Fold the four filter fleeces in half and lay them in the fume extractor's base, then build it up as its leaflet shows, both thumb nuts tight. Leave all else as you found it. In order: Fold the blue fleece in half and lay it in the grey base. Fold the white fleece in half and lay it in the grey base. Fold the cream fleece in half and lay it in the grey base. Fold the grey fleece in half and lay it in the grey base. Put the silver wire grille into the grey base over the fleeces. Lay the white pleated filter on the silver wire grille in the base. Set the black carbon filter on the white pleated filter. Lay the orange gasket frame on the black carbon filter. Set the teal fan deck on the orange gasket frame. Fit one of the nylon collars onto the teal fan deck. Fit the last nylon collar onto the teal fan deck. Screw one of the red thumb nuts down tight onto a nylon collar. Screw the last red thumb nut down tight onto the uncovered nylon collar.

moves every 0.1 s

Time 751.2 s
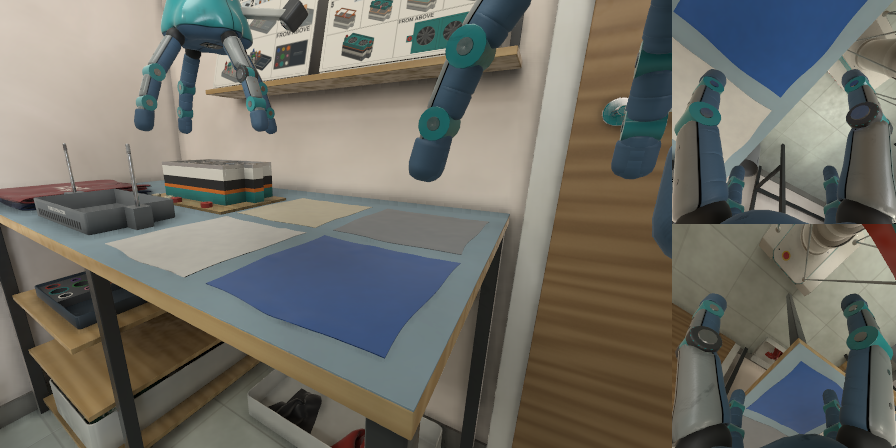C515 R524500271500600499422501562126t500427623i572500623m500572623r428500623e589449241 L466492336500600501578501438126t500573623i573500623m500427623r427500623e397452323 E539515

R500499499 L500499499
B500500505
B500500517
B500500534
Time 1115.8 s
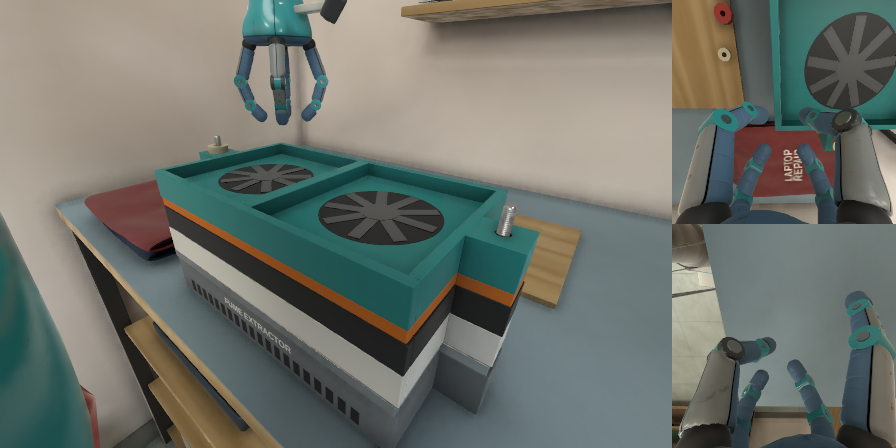C527 R579506260500600500599500510020t500480623i575500622m500514624r468500623e615467199 L484513356500600500507500400042t500528623i529500623m500472623r472500623e414455341 E547527

L536504514
L536506515500501499500e535511515
L536508515e535508512
L535509515e537512511
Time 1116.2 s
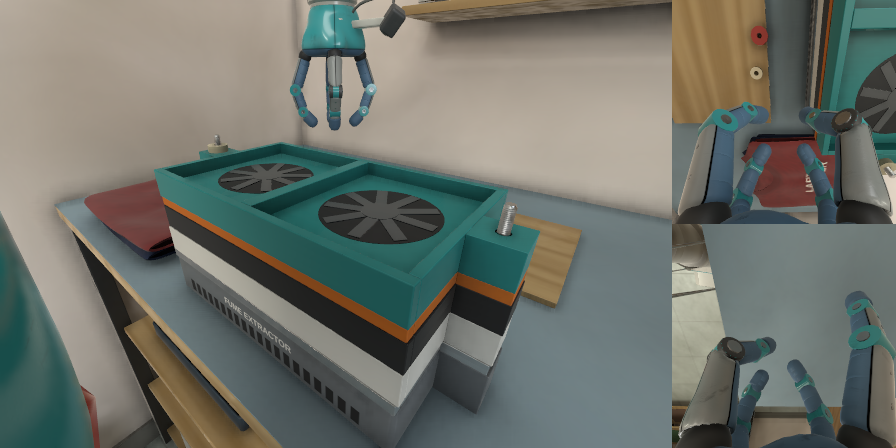C527 R579506260500600500599500510020t500480623i575500622m500514624r468500623e615467199 L500516362500600499507499400042t500528623i529500623m500472623r472500623e430460347 E547527

L531513513e531512508
L525519510e528512506
L518526506e520515504
L511532503
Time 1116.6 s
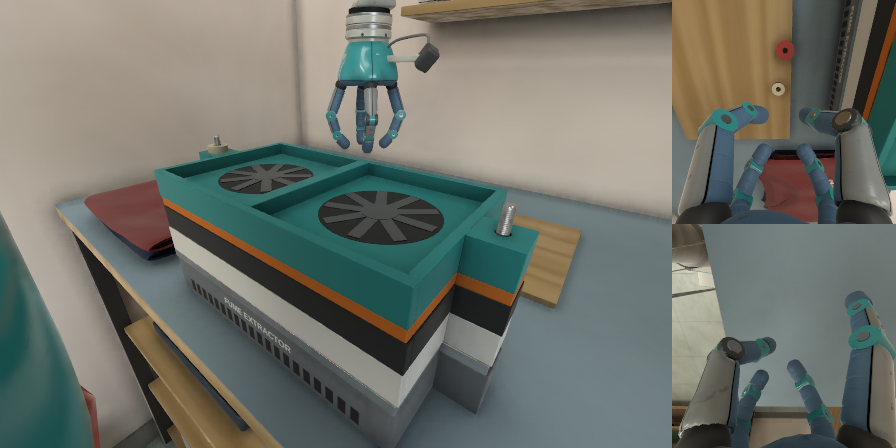C527 R579506260500600500599500510020t500480623i575500622m500514624r468500623e615467199 L513527367500600499507499400042t500528623i529500623m500472623r472500623e442466350 E547527

L506535502
L504535501
L503535500
L501533499
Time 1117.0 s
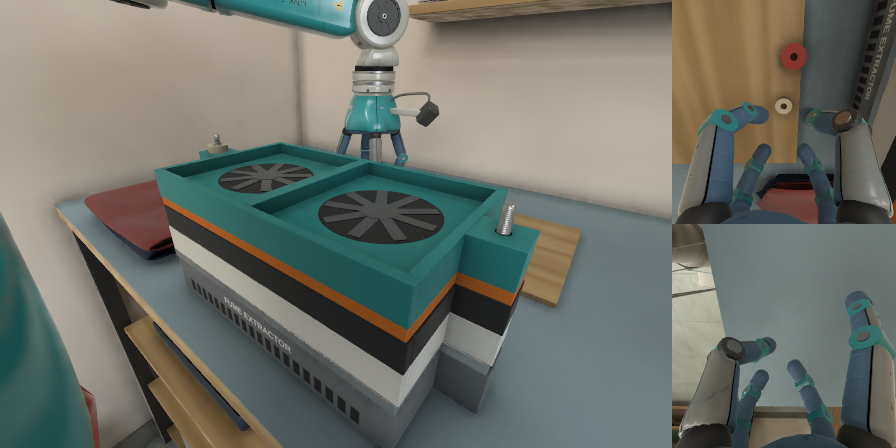C527 R579506260500600500599500510020t500480623i575500622m500514624r468500623e615467199 L515540368500600500507499400042t500528623i529500623m500472623r472500623e445474351 E547527

L500529499
L499524499
L499517499
L499510500
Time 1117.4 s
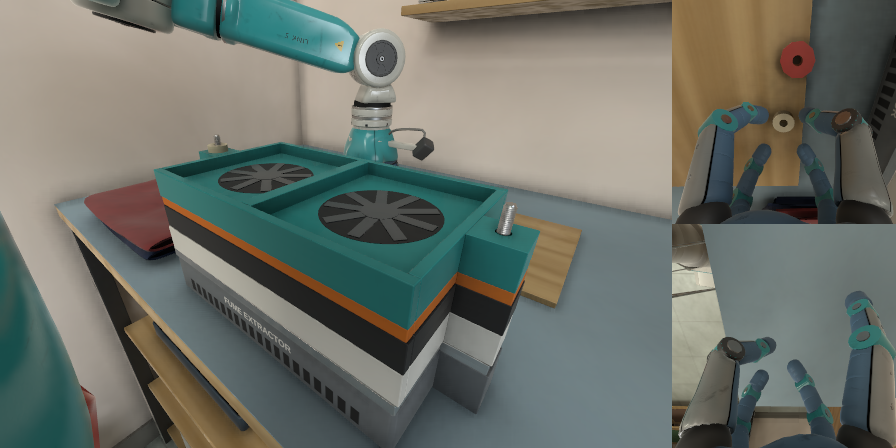C527 R579506260500600500599500510020t500480623i575500622m500514624r468500623e615467199 L515552368500600500507500400042t500528623i529500623m500472623r472500623e447479351 E547527

hold
L499500499
hold
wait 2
L500500499
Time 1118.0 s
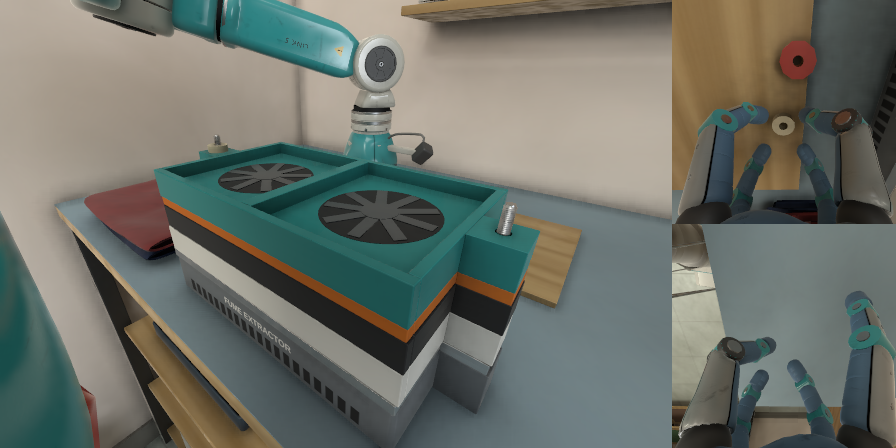C527 R579506260500600500599500510020t500480623i575500622m500514624r468500623e615467199 L515553368500600500507500400042t500528623i529500623m500472623r472500623e447480351 E547527

L501503499
L500504499
L500504499
L500504499
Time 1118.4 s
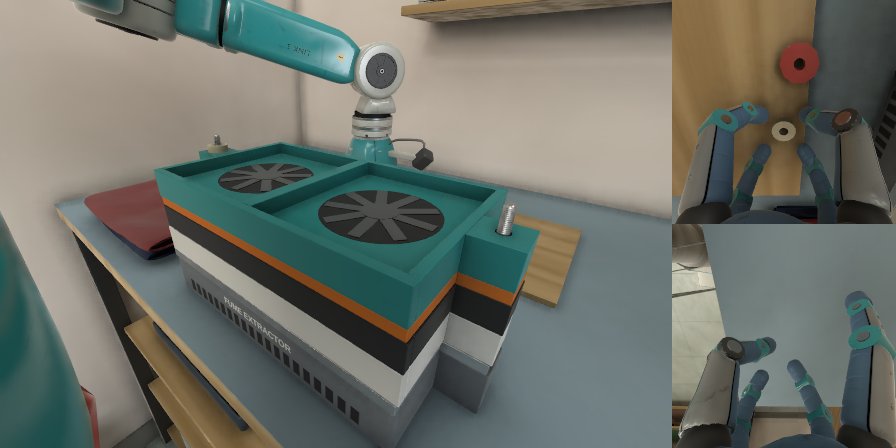C527 R579506260500600500599500510020t500480623i575500622m500514624r468500623e615467199 L515555368500600500507500400042t500528623i529500623m500472623r472500623e447481351 E547527

L500503500
L499502500
L499501499
L499500499
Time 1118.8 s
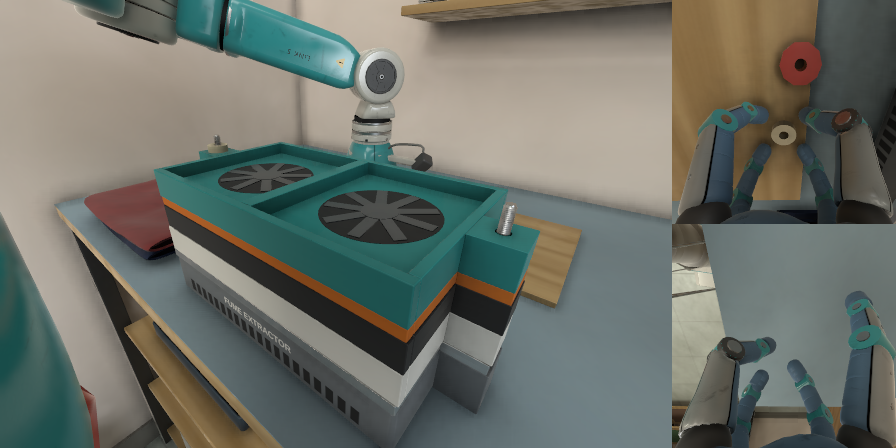C527 R579506260500600500599500510020t500480623i575500622m500514624r468500623e615467199 L515557368500600500507500400042t500528623i529500623m500472623r472500623e448482350 E547527

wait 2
Lt500494500i495500500m500505500r505500500
hold
Lm500505500r505500500
Lt500494500i495500500m500506500r506500500
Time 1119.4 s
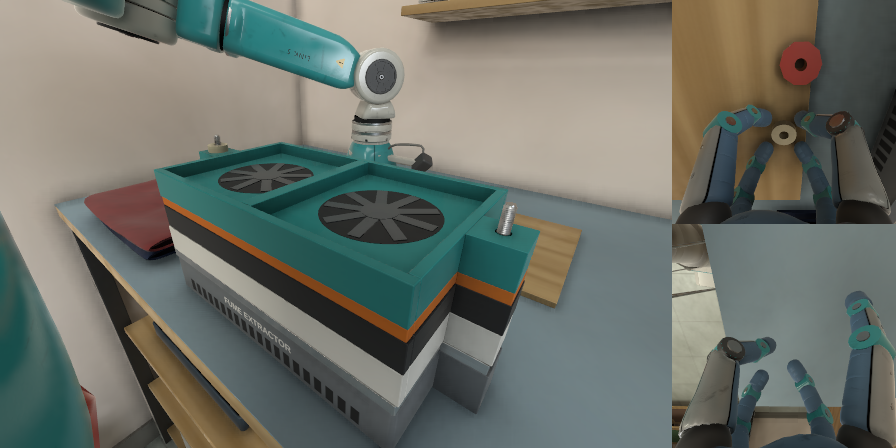C527 R579506260500600500599500510020t500480623i575500622m500514624r468500623e615467199 L515557368500600500507500400033t500522623i524500623m500476623r476500623e448482350 E547527

Lt500494500i495500500m500505500r505500500
Li495500500m500506500r506500500
Lt500494500i495500500m500506500r506500500
Lt500494500i495500500m500506500r506500500
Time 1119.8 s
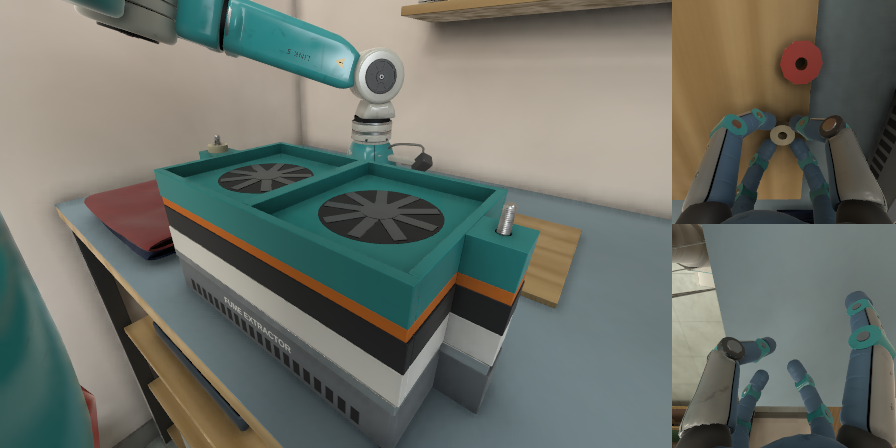C527 R579506260500600500599500510020t500480623i575500622m500514624r468500623e615467199 L515556368500600500507500400023t500517623i520500623m500480624r482500624e448482350 E547527

Lt500494500i495500500m500507500r506500500
L500500499t500500499i495500500m500502499r501500499
Lt500496497i496500498m500507497r505500497
Lt500492495i491500495m500511494r510500494
Lt500488495i487500493m500516493r515500493
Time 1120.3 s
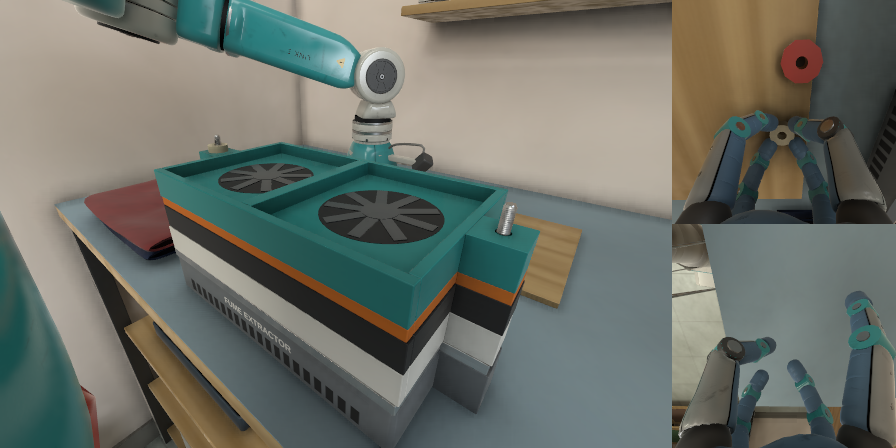C527 R579506260500600500599500510020t500480623i575500622m500514624r468500623e615467199 L515556368500600500507500400020t500514623i517500623m500481624r484500623e448482350 E547527

Li487500493m500516492
hold
hold
hold
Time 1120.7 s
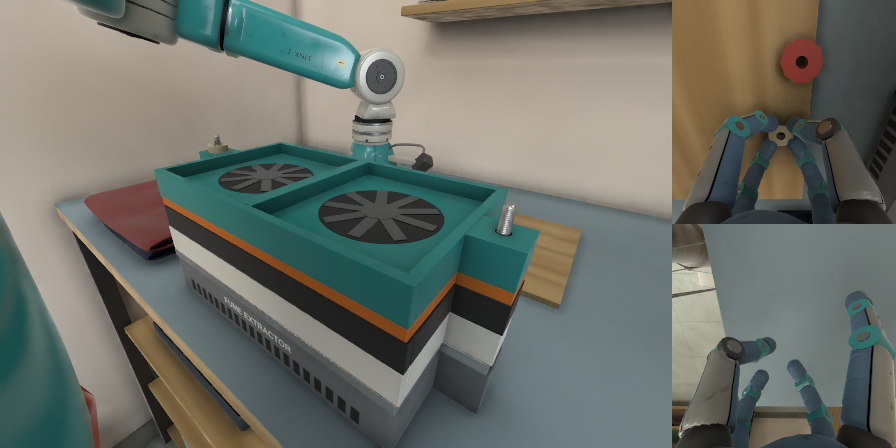C527 R579506260500600500599500510020t500480623i575500622m500514624r468500623e615467199 L515557368501600500507500400018t500513623i517500623m500481624r486500623e448482350 E547527

hold
L499497500
L499494500
L500488500
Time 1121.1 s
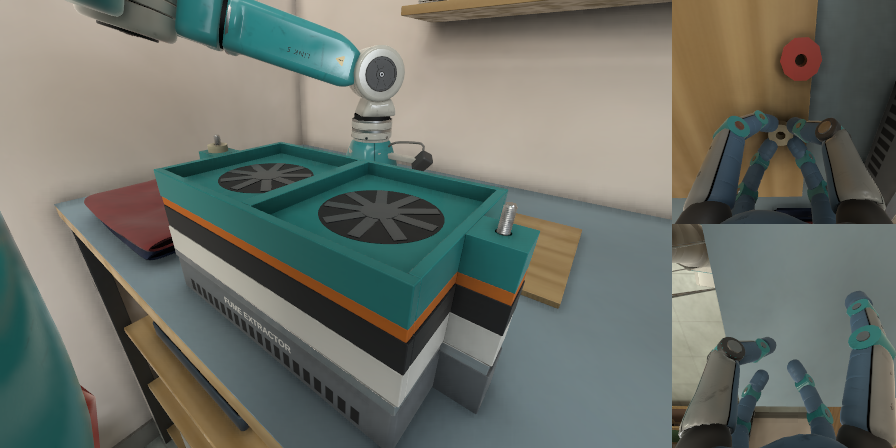C527 R579506260500600500599500510020t500480623i575500622m500514624r468500623e615467199 L515555368500600500507500400018t500513623i517500623m500481624r486500623e448482350 E547527

L500482499
L500476498t500492496i488500495m500514494r509500496
L502471497t500493497i490500496m501512496r507500497
L505468493m501512495
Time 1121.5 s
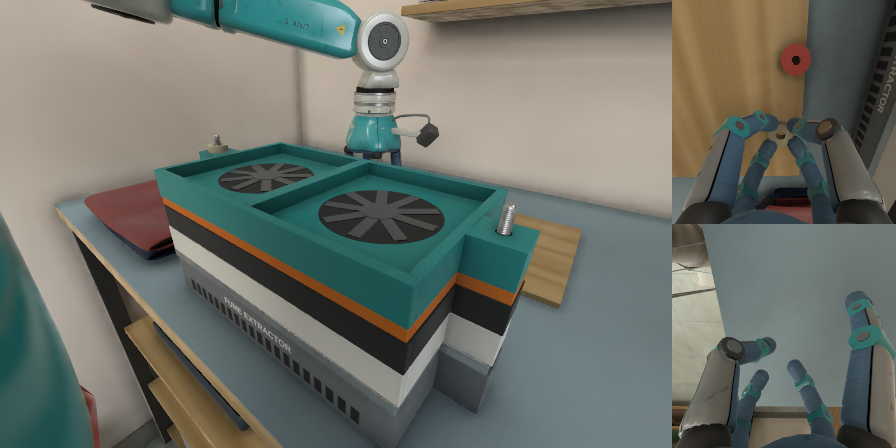C527 R579506260500600500599500510020t500480623i575500622m500514624r468500623e615467199 L516545367501600500507500400019t500513624i517500623m500481624r486500623e446477351 E547527

L508466488m501513494
L510465484t500493496m501513494
L511464483
L512464482
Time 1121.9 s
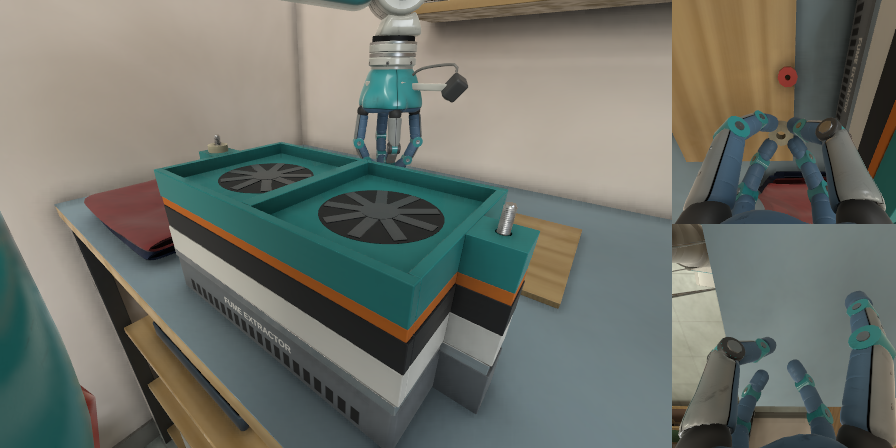C527 R579506260500600500599500510020t500480623i575500622m500514624r468500623e615467199 L520530360501600500507500400019t500513623i517500623m500481624r486500623e448471351 E547527

L511465480
L509469476e509485499
L507474472e507487499
L504480466e505490499
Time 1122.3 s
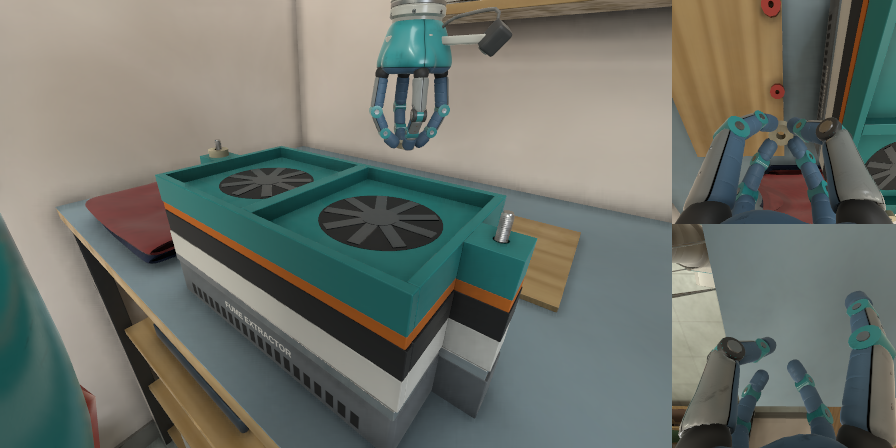C527 R579508260500600500599500510020t500480623i575500622m500514624r468500623e615467199 L524520349501600500507500400019t500513623i517500623m500481624r486500623e451466350 E547527

L502485462e505493499
L502486461500500501500i490499495m501513495r508499497e509492498
L503485462i490499495m501513495r508499497
L502488462i490499495m501513494r508499496
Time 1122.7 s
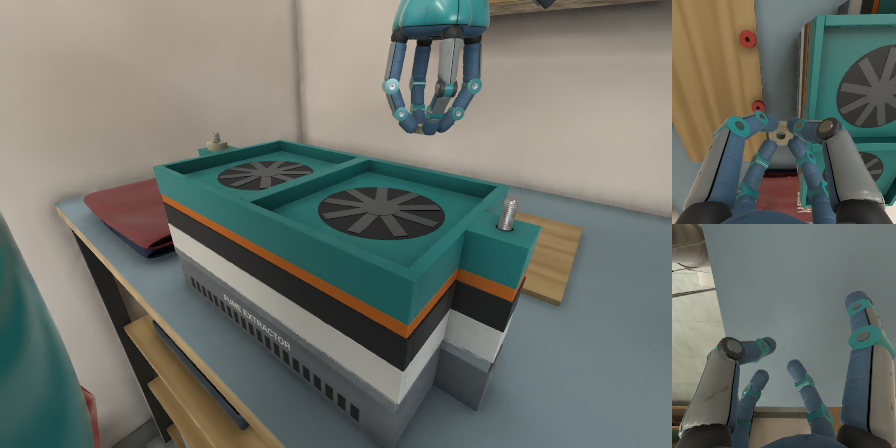C527 R579505259500600500599500511020t500480623i575500622m500514624r468500623e616466198 L524512331500600501508501400019t500513623i517500623m500481624r485500623e453461347 E547527

L503491462i490499495m501513494r508499496
L503496462499499500500i490499496m501514494r509499496
L503498463i489499495m501514494r509499496
L503499464i489499495m502514494r509499496
